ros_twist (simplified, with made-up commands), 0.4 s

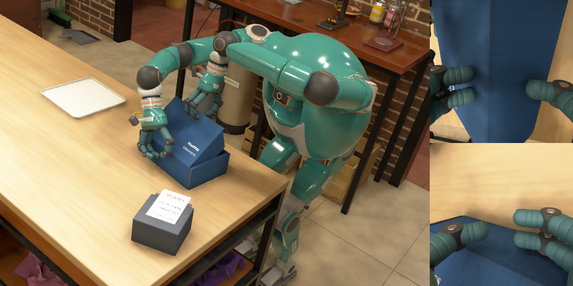R 696 14 855, 14 53 -83, 16 -84 -51, 22, tips 0 -20 130, 12 18 130, -12 19 131. L 545 3 947, 24 1 -97, -97 -6 -24, 45, tips 0 31 129, 12 -31 130, -12 -31 130. Base. Camera 1459 955 1716, -61 -58 -54, -75 64 15

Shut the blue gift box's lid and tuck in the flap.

right_twist: {linear: {x: 0.000, y: 0.000, z: 0.000}, angular: {x: 0.00, y: 0.00, z: 0.00}}
right_gripper: {position: 0.022}
right_thumb: {thumb_x: 0.000, thumb_y: 0.000, thumb_z: 0.000}
right_index: {index_x: 0.000, index_y: 0.000, index_z: 0.000}
right_middle: {middle_x: 0.000, middle_y: 0.000, middle_z: 0.000}
left_twist: {linear: {x: 0.019, y: 0.001, z: -0.046}, angular: {x: 0.02, y: -0.37, z: 0.00}}
left_gripper: {position: 0.045}
left_thumb: {thumb_x: 0.000, thumb_y: 0.000, thumb_z: 0.000}
left_index: {index_x: 0.000, index_y: 0.000, index_z: 0.000}
left_middle: {middle_x: 0.000, middle_y: 0.000, middle_z: 0.000}
cmd_vel: {linear: {x: 0.000, y: 0.000}, angular: {z: 0.000}}
